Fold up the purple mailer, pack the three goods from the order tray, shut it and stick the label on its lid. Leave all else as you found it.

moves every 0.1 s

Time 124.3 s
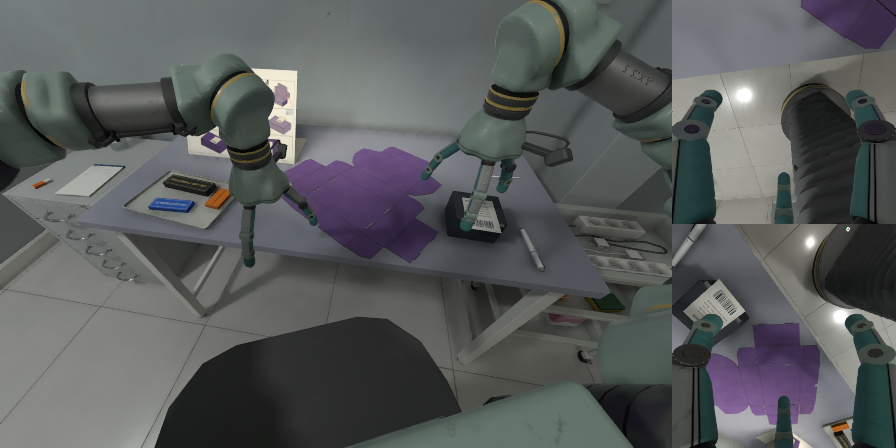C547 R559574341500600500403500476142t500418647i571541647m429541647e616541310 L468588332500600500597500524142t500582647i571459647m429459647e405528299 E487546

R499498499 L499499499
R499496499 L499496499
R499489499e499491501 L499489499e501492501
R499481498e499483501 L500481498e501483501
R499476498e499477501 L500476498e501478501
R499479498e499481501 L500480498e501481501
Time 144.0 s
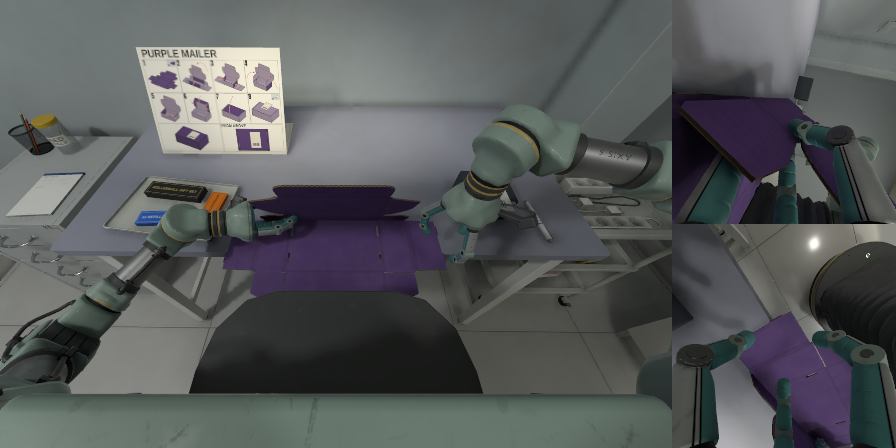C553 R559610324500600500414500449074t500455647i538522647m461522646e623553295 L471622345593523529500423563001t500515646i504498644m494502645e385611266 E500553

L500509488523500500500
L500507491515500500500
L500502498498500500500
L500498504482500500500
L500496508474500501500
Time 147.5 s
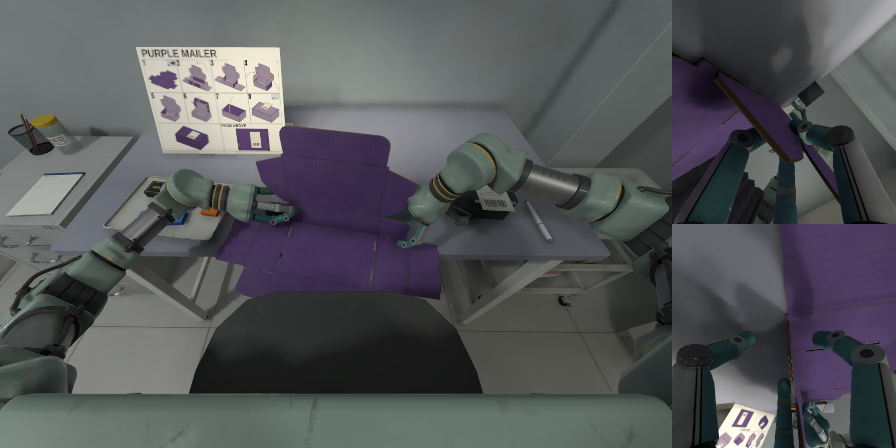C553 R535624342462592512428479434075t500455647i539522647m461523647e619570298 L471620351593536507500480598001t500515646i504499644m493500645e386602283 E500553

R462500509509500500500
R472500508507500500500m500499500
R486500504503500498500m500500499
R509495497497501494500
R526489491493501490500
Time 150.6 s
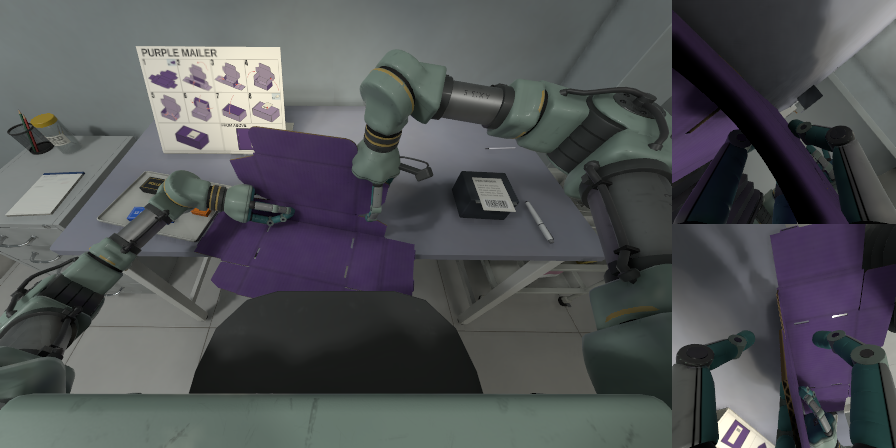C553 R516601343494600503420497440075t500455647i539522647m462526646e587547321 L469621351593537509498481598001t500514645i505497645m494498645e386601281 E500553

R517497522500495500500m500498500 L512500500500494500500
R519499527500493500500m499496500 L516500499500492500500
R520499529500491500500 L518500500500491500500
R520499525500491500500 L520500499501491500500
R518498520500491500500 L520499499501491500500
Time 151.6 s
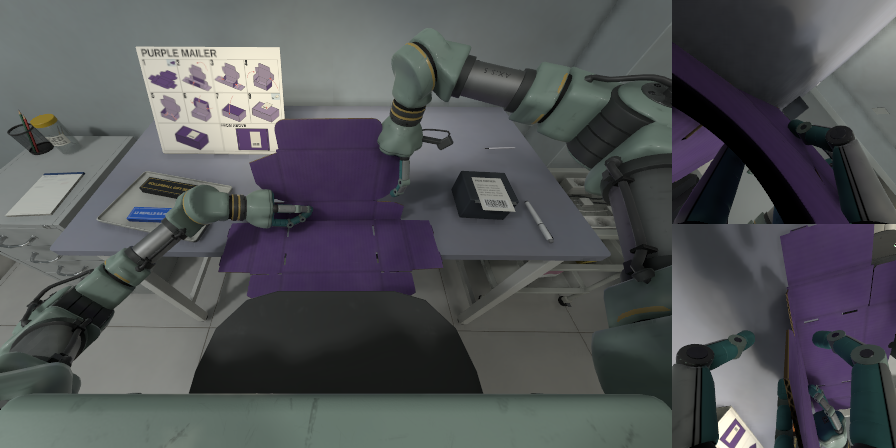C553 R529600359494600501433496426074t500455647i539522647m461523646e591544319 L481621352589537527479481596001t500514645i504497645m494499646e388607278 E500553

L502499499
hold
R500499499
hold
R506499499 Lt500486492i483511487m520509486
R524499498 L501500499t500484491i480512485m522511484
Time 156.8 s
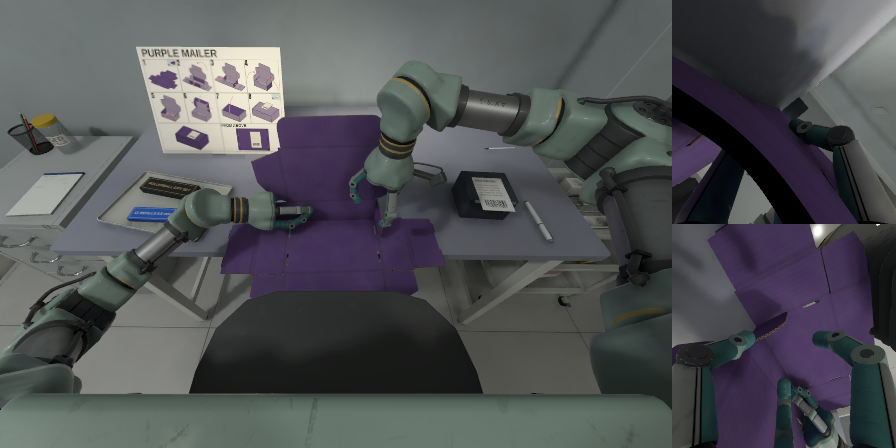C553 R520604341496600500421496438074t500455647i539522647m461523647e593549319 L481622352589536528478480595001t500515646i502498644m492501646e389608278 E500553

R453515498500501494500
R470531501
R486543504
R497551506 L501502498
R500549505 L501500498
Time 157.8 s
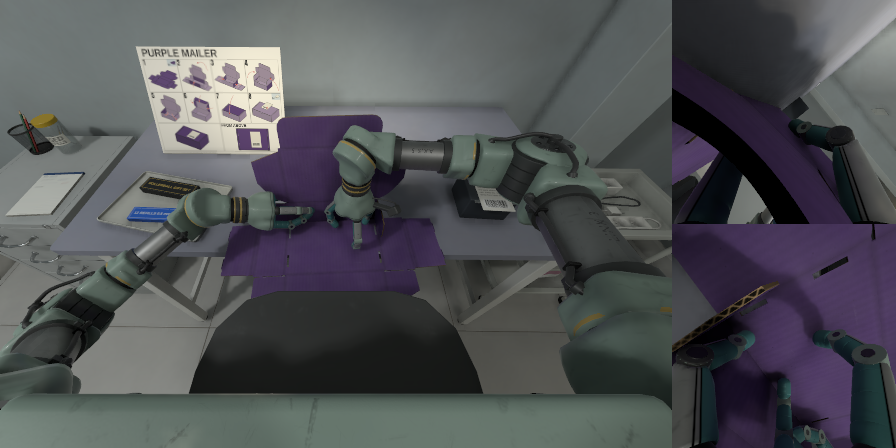C553 R509629343500600500421500439074t500455647i539522646m461522646e577564324 L481622351589537528478481596001t500515646i503498644m493500646e388607278 E500553

R503509498500503500500 L503496502501503500500
R503509498500504500500 L503497504500504500500
R504509498500504500500t500501500 L504497505501504500500
R503509497500504500500 L504497504500503500500
Ri499502502 L504497502501503500500
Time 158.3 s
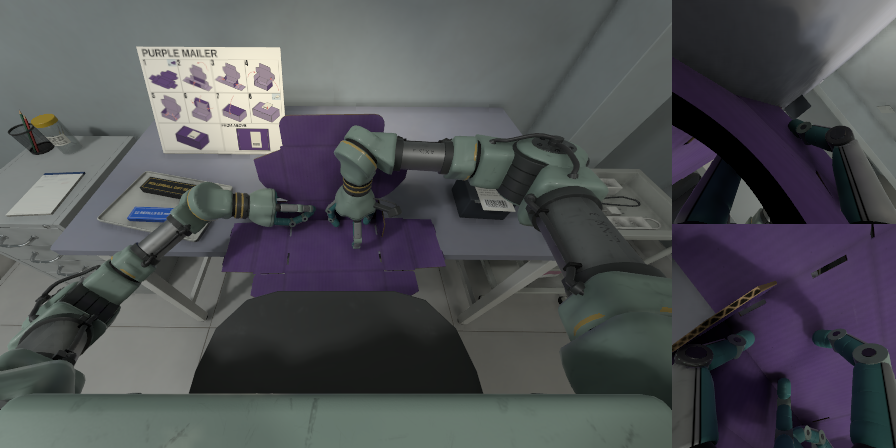C553 R510630344499600501418500442074t500454646i540521645m462522646e577564323 L482622353590537524483481597001t500514646i504497644m493500646e390607281 E500553

Rm499500501 L503497501
Ri499503502
Rt500502500i499504502m499501501
R502509497
R502509497500501499500i499505502
hold
Rt500502500i499506502m499502501
R502509497 Lt500493497i492505495m511504494
L502498499t500498499i498501499m503501499
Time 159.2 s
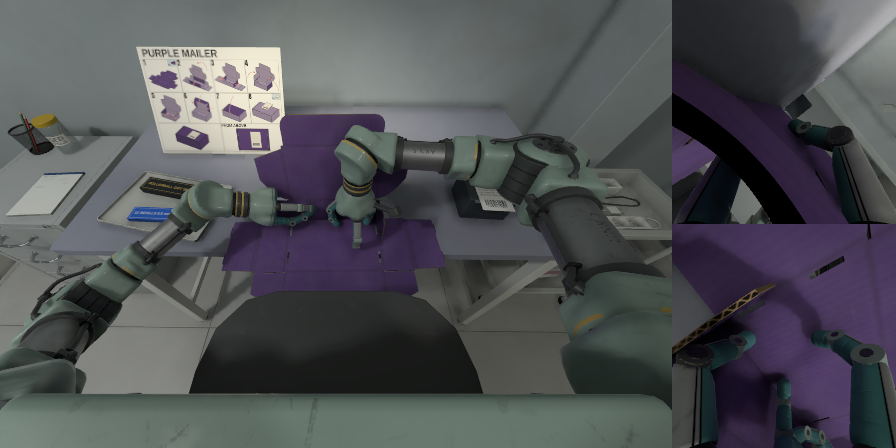C553 R510629344499600500418500443073t500456646i538521646m461522646e578564323 L482622353590536523484480597001t500514646i504497644m493500646e391606282 E500553

Ri500507502 L500498499t500501500i501500500m499499500
L495498499t500502500i502499500m498499500
L487497499498501501500t500503500i503498500m497498500
Ri501507502 L475497500491504501500t500505500i506496500m495496500
Rt500500501i501508503 L465493501485507500500t500515499i516491501m485489500
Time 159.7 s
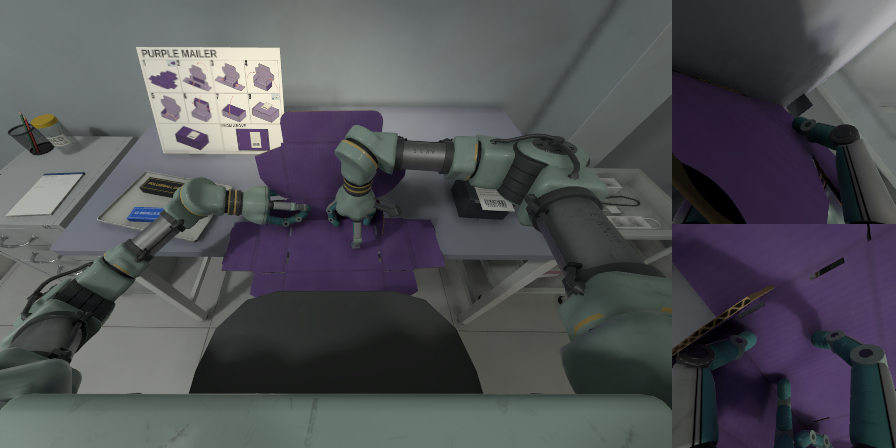C553 R510629344499600500418499443073t500456646i538521646m460523646e577564324 L477621353591538519486485598012t500521647i508494645m489497646e388605282 E500553

Rt500499501i502508503m501501502 L457488501483508499500t500521499i523487502m479485501
Rm501501501 L452482501485507499500t500531498i527485502m475483501
L450478500489505499500t500531498i527485501m475483500
Rt500499500i503509502m501500501 L451476497490503501500t500530499i526485500m475484499
L457476487490498505500t500517500i522487499m478487499
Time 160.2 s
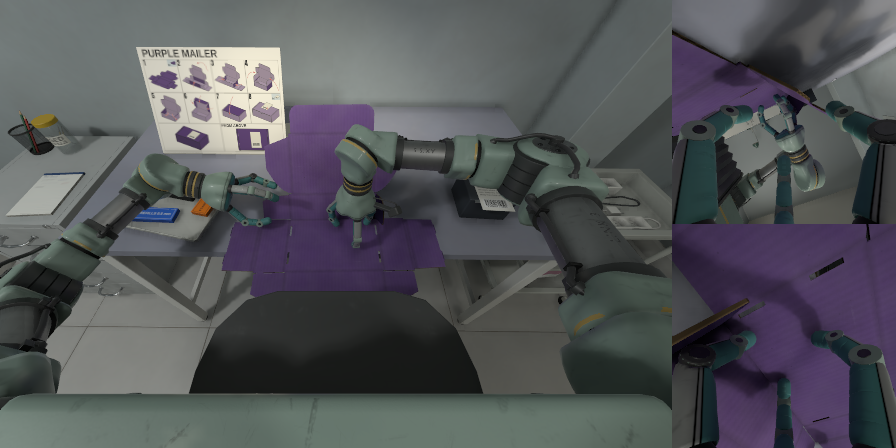C553 R510629344499600500418499443073t500456647i538521647m460523647e577564323 L456613353592539504494505600096t500564645i545474647m455474647e381594284 E500553

Ri503509501 L468479474489492510500t500507501
Rt500499499m501500500 L485485460488485517500t500499501
Ri503510501 L502491451488481521500
Ri503510501 L517495450487478524500
L525498454487478524500e490481495
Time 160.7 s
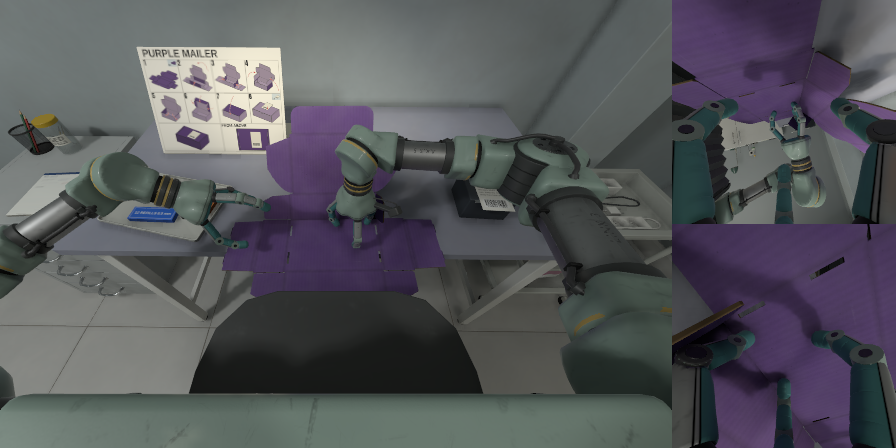C553 R510629344499600500418499443074t500455646i538521646m460523647e578564324 L453609336576564515467517593114t500565646i556467646m444468646e368581271 E500553

Ri504511501 L532499460487477524500e506491518
L536501464487477525500
L540503467487476526500
Ri504511502m502500501 L541503469488475526500
L542504470488475526500
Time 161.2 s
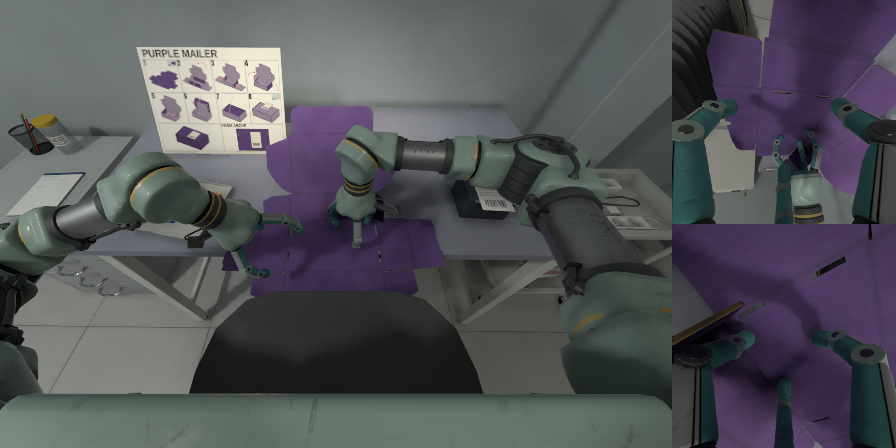C553 R510630344499600500418499443074t500455646i539522646m461523646e578565324 L468612320540589520432514572114t500565646i556467646m444468646e377579288 E500553

Ri504512502 L542505470489475526500
L544510467494476525500e598476579
Ri504512502 L543515465502478524500e606466570
Rm501499500 L535524470510485518500e595468550
L524531479514492512500e578466533
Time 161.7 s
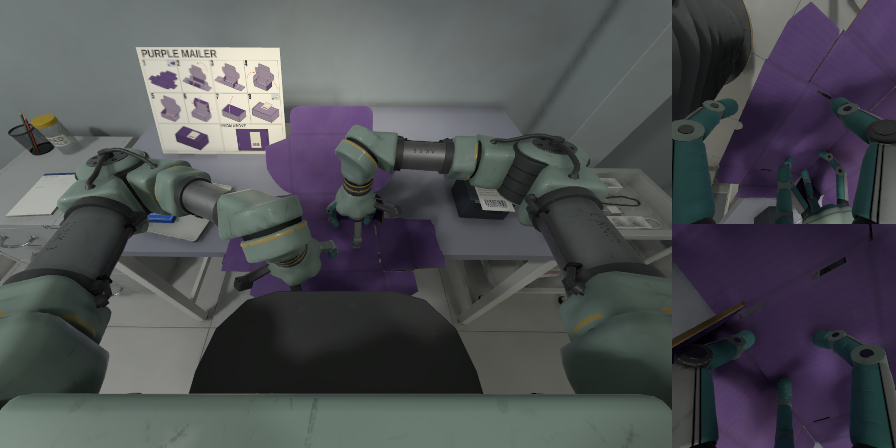C553 R510629344499600500418499443075t500455646i538522646m461524647e577564323 L483618308502596527412489546114t500565646i556467646m444468646e417568320 E500553

L512537489512497506500e551473518
Ri506511501m502498500 L504539496e529479510
Rm502497501 L499531509e505489502
Ri506512502 L498517522e485492499
Rm503497501 L498498525
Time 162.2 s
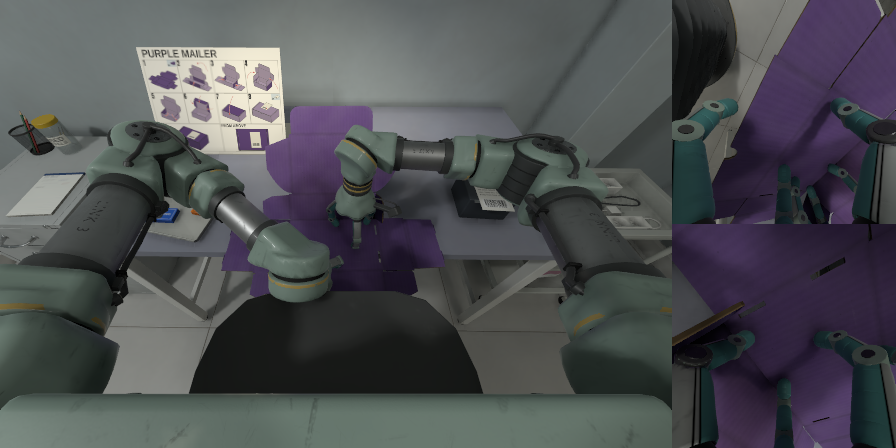C553 R510629344499600500418499443076t500454646i539524646m460523647e577564323 L485631311498594535412482544114t500565646i556467646m444468646e430560325 E500553

Ri505510502 L498483519
L500474512498500499500
Ri503507501 L500471512496500500500i499501501
Ri502505501 L500474517493500500500
Ri501503501 L500477523489500500500i494504502
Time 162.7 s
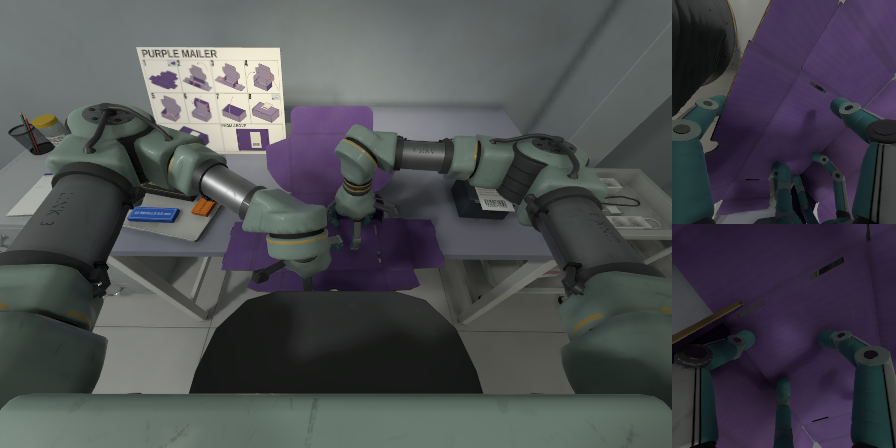C553 R510629344499600500418499443078t500454646i542528647m460522647e577564324 L485623316498595531412483545119t500565646i562464645m444468646e424553324 E500553

Ri501502501 L500482528485500499500i492505502
Ri500501501 L500487531483500499500i490506502
Ri500500502m504500500 L499498528483500499500i488507502
Ri499500502 L500510522486500499500i487507502
Ri499499502 L499521514489499499500i487507502
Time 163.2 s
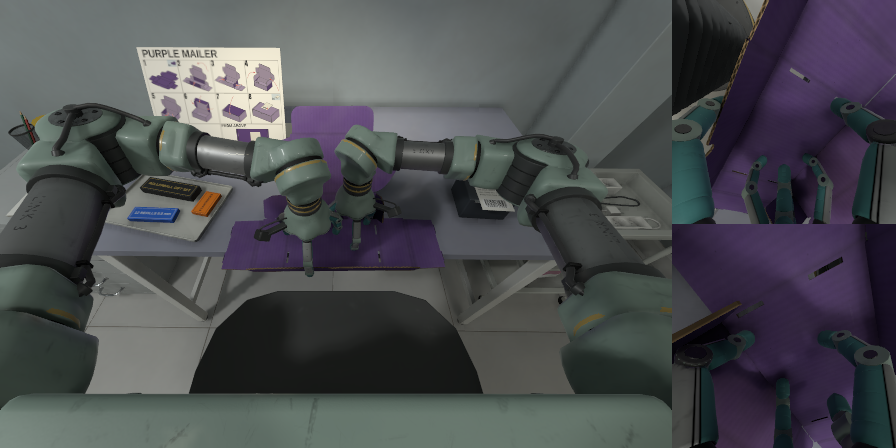C553 R510629344499600499417499444078t500455646i542527647m460521647e577565324 L485620327499600507412496547117t500565646i560466645m444468646e417553322 E500553

Ri498498502 L500526508492499500500i488506502
R502509497501500499500i498497501m505501500 L499530505494500500500i488506502
Ri497496501 L500532503i490505502
Ri497496501m505502500 L500526501
Ri497495501 Li495503502
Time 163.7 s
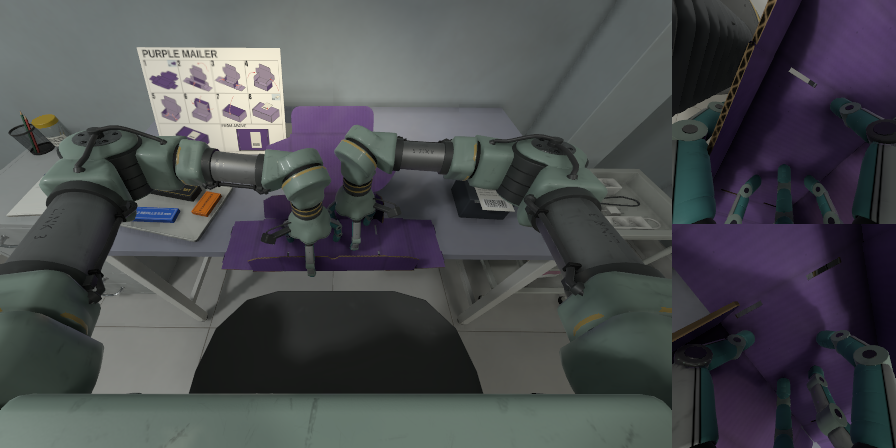C553 R510630344499600499417499444076t500454646i541526647m462522646e577565324 L485630329500600500412500548110t500565646i551470647m444468646e417560322 E500553

Ri496495501 L499511500i497502502
Rt500501500i497495501m503502500 Li499501502
Rt500501501i497494501 Li499500501
Li500500501m499499501
Ri496493501 Li500501500
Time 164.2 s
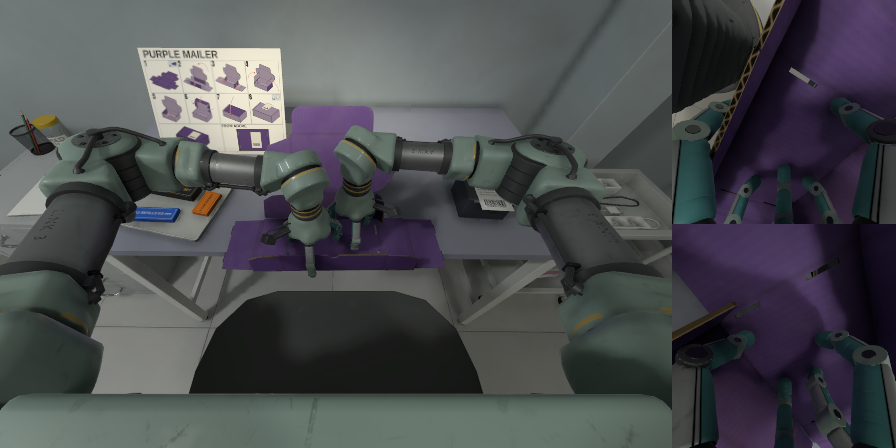C553 R510630344499600499417499444075t500454647i540525647m463523646e577565324 L485630329501600501412500547111t500565646i553469648m444468646e416561322 E500553

R502498499m501501501 Lt500500501i501500500
R503483499i496492501m500501501
R504464495501502501500t500501500
R506446489501504503500i500500499m498500500 Li500500499m498499502
R515445480500505504500i502504499m498499499
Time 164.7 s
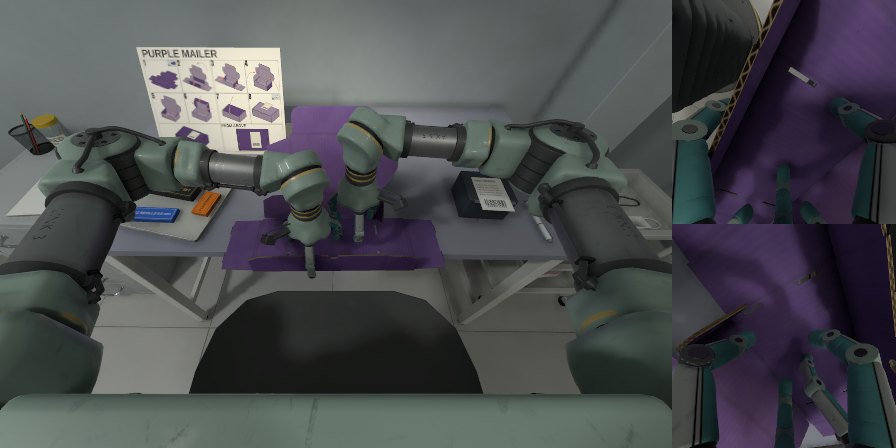C553 R510620342499600500416499446070t500455647i537518647m463523647e579559324 L485630329501600502412500547112t500565647i555468647m445467646e416561322 E500553

R528455474500504504500 Lm497500501
R541472469500502504500 L499510499498500502500
R551486466499501504500m499500500 Li500500501m496500500
R556497465499500505500
R557503466499500505500 Lm495500501
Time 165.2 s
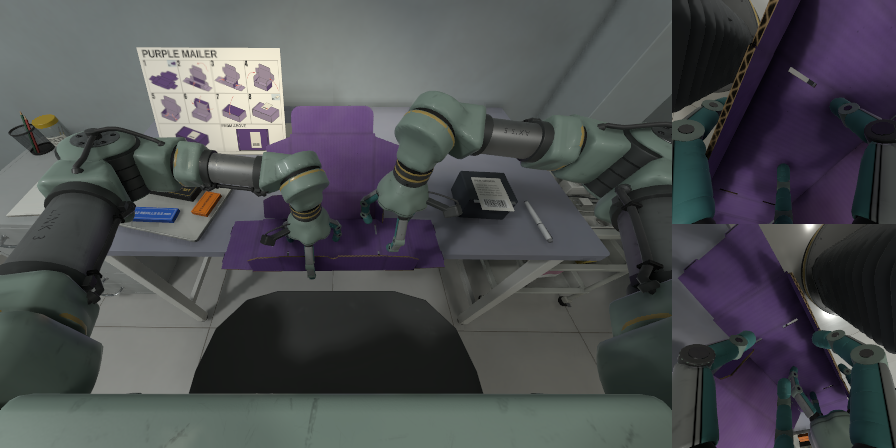C553 R530608328491600500414493449074t500455647i539522647m461523646e600554315 L485630329501600502412500547114t500565647i558467646m445467647e416561322 E500553

R547517473499500507500 L499510499
R533532484499500510500 Li497502501
R518536503499500510500 Lm494499500
R509527522500500507500
R498512534 Li497502500
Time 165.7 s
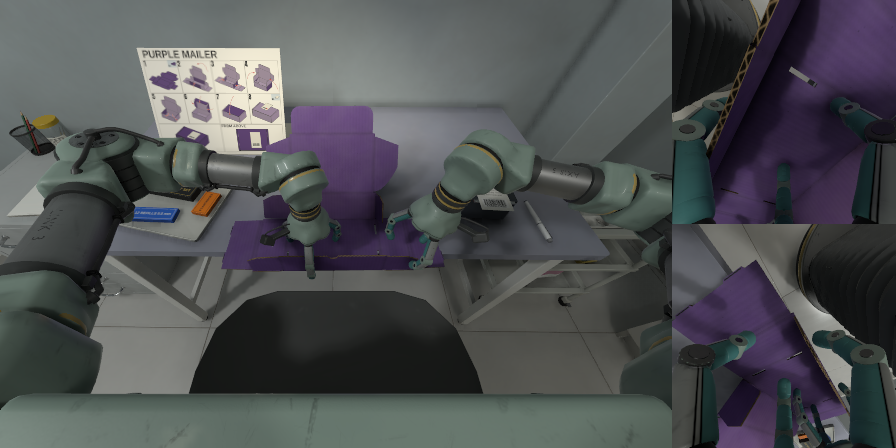C553 R541619325480598500416482449074t500455647i539522647m461523646e618564300 L485630329501600502412500547114t500566647i557467647m445468647e415561322 E500553

R487504536
R475500529e474499524 Lt500499499m493499499
R466499519e470498526
R460498509i498501500 Lm493499499
R458499501
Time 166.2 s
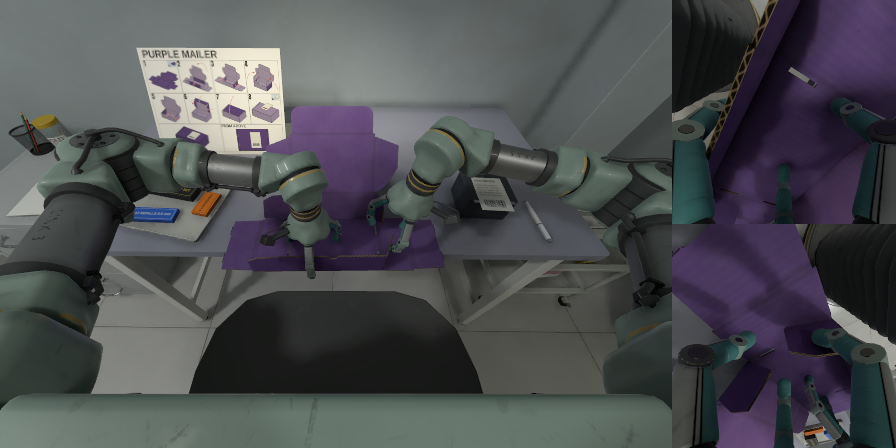C553 R531620336479598500416482449074t500455647i540521647m461523646e608564309 L485630329501600502412500547113t500565646i556468646m445468646e415561322 E500553

R458499493 Lt500499501m492499500
R460499487i499503500
R469499487i498505500 Li498501501
Lt500498501m492498500
R503495498500500497500i502506500
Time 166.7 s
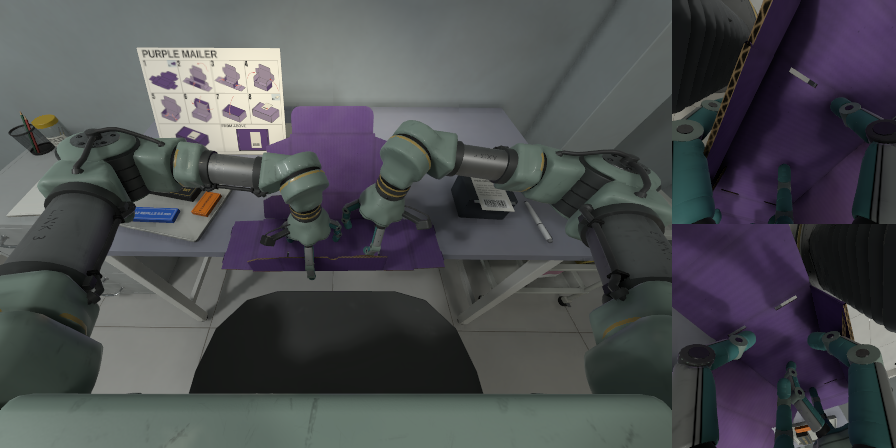C553 R517620333479598500416482448070t500455647i534518646m461523646e597566316 L485630329501600502412500548115t500566647i557467646m444468647e416561322 E500553

R519488504500500493500
R533481506500501491500i506507500
R543478505500501492500i506504500 Li497503502m492498500
R549480502499502497500i505502500
R552483500498503502500i502499500
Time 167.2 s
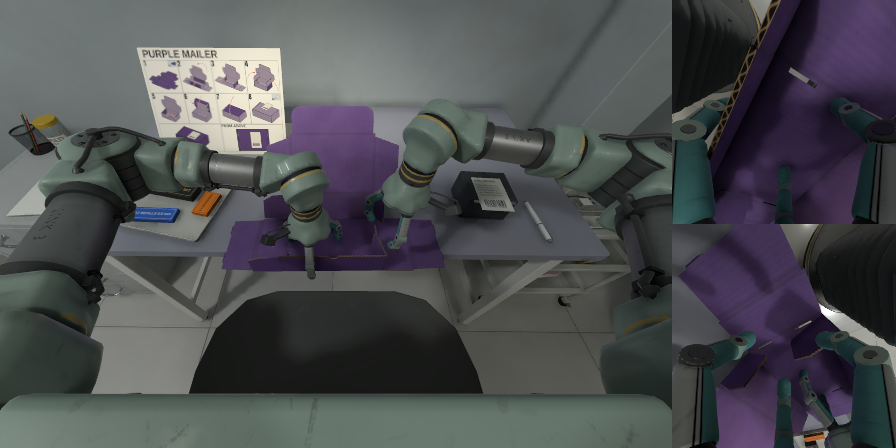C553 R532612334488599500414490449076t500455647i540526646m461523646e603557313 L485630329501600502412500547116t500565647i556468647m442467647e416561322 E500553

R549490503495507509500i500497500 Li497502501m495499500
R544499508492512515500i499497500 Lt500497500m499500500
R538507512490516520500 Lt500494500i494503500m506504501
R535511514489518523500 Lt500493500i493504500m508504501
R534511514489519523500
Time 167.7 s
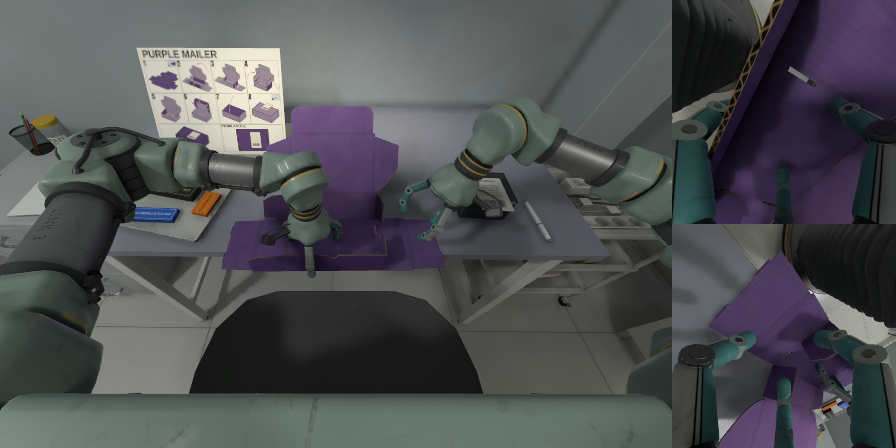C553 R549613338463593492412462470075t500455647i540523646m461523646e621562297 L485630329501600502412500547111t500564646i553470647m443466646e416561322 E500553

R533511514489519523500i499499500 Lt500494501
R525508511492514518500 Lt500496501i498501501m505504502
R514504506 Lt500498501i500499501m503503501
Li501499500m502502501
Lt500499500i501498500m501501501
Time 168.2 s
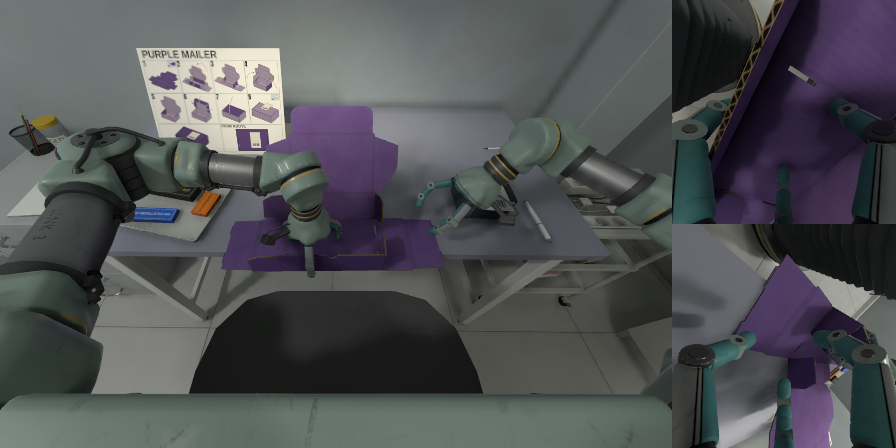C553 R557615342444583491418444487074t500455647i539523646m461523646e627568288 L485630329500600502412499547112t500563647i555469647m443467646e415561322 E500553

Li501499500
Rt500505499i505503500m495503500 Lt500501500i501499500m500501501
Rt500505502i508505500m491505500
Rt500506502i508505500 Li500499500
Rt500506502i509505500m491505500
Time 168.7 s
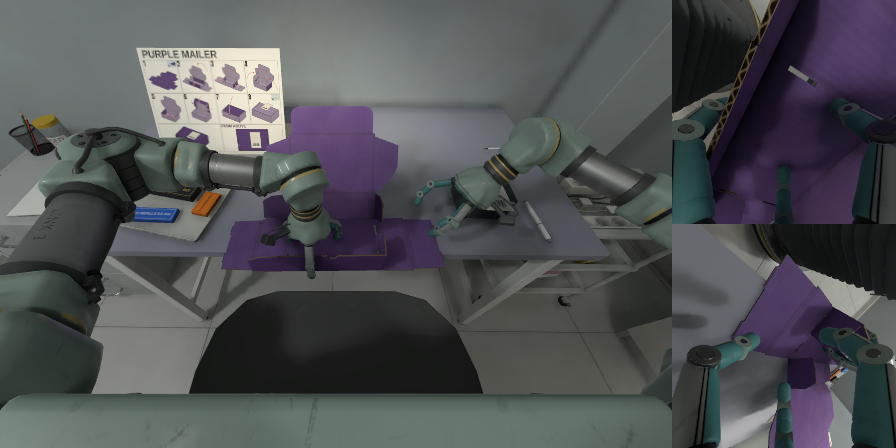C553 R557615342445583491418444487082t500461649i546527646m453527647e627568288 L485630329501600502412500547114t500564646i558468646m443467646e416561322 E500553

Rt500507501i509505499m491505499 Lm499500500
Rt500508500i509505499m491505499
Rt500508500i509505499m491505499
Rt500509499i509505498m491505498
Rt500509499i509505498m491505498
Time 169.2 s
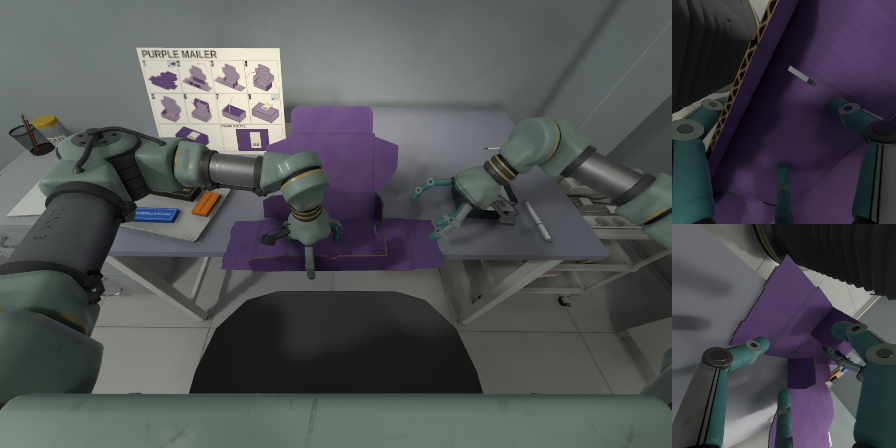C553 R557615342445583491418444487093t500473649i559534645m441534645e627568288 L485630329500600502412499547115t500564646i558467646m443467646e416561322 E500553

Rt500509499i509505498m491505498
Rt500509498i508505497m492505497
Rt500509498i508505497m492505497
Rt500509498i508505497m492505497
Rt500509498i508505496m492505496
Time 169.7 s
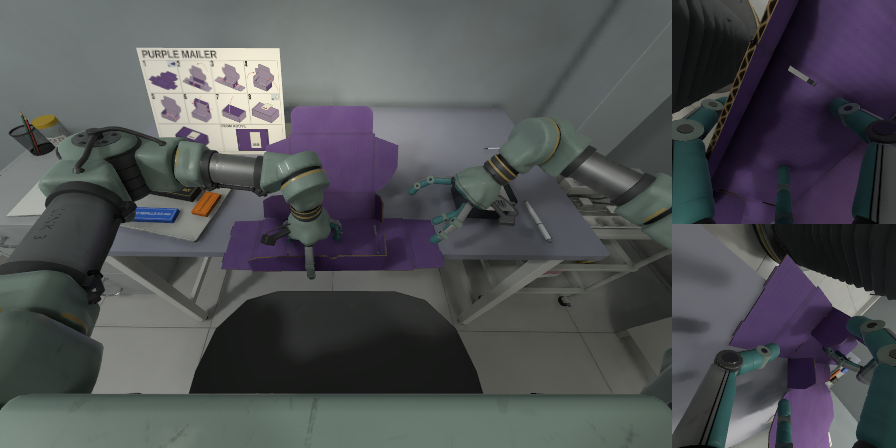C553 R557615342445583491418444487103t500487646i571541641m429541641e627568288 L485630329500600502412499547115t500564646i558467646m443467646e416561322 E500553

Rt500503500i502501500m498501500
Rt500509497i497498503m502499503
Rt500509497i505502498m495503498
Rt500509496i508504496m492505496
Rt500506498i508505496
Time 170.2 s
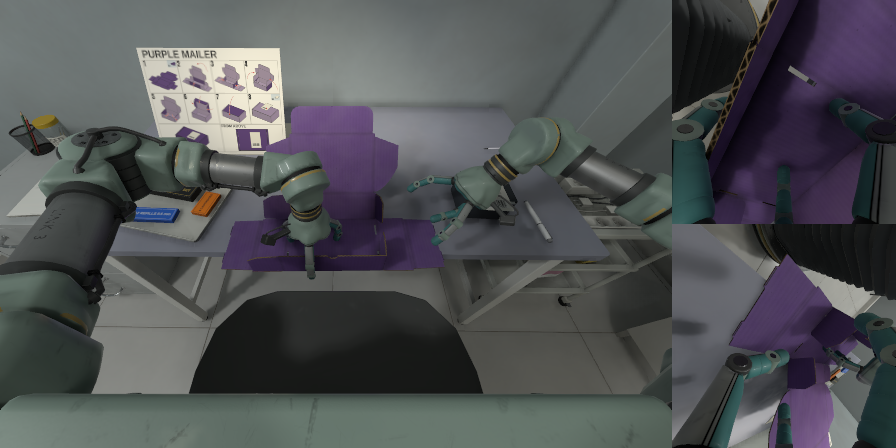C553 R557615342445583491418444487105t500499642i577544639m422545639e627568288 L485630329500600502412499547115t500564646i558467646m443467646e416561322 E500553

Ri506504497m493504496
Ri504503498m495503497
Ri504502498m495502498
Ri504502498m496502498
Ri504502498m497502498
Rm497502498
Ri503502498m497502498
Ri503502499
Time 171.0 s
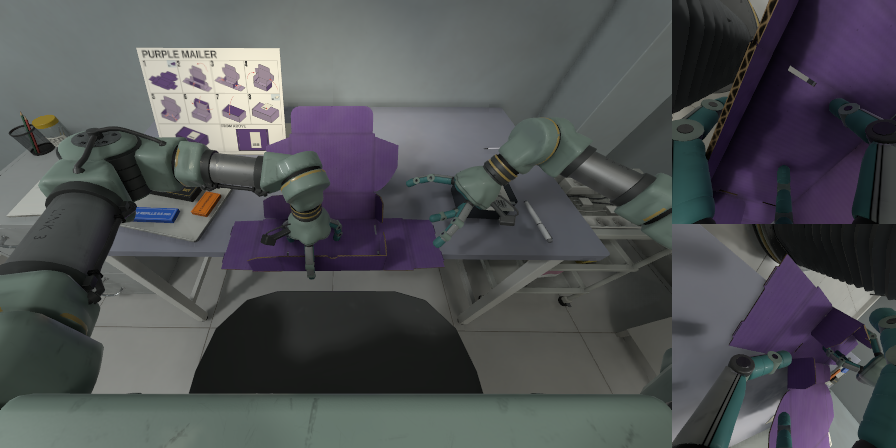C553 R557615342445583491418444487120t500501642i587550634m412551634e627568288 L485630329500600502412499547115t500564646i558467646m443467646e416561322 E500553

Ri503502499m497501499
Ri497498503m502498503
Ri504502497m497501498
Rt500500499m496502497
Ri505503496m495503496
Ri503502497
Rt500501499i502501498m497502497
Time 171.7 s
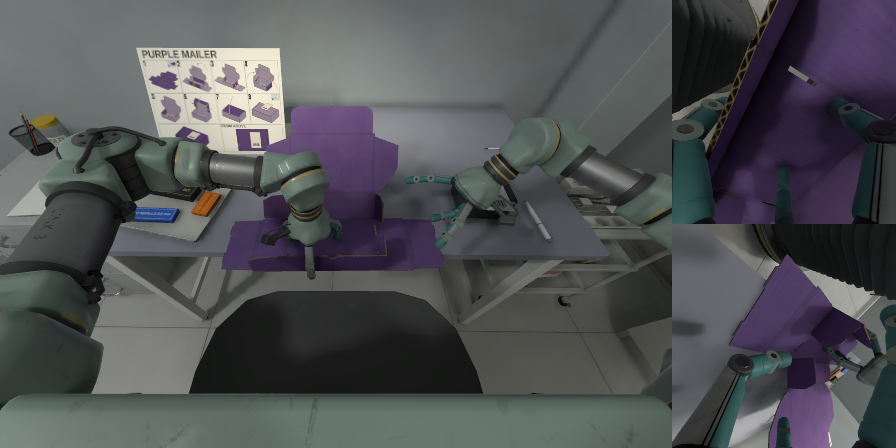C553 R557615342445583491418444487128t500502640i591553632m406554630e627568288 L485630329500600502412499547115t500564646i558467646m443467646e416561322 E500553

Ri502501498
Rm497502498
Rt500501499
Rm498502498
Rm499501498
hold
Rm499500499
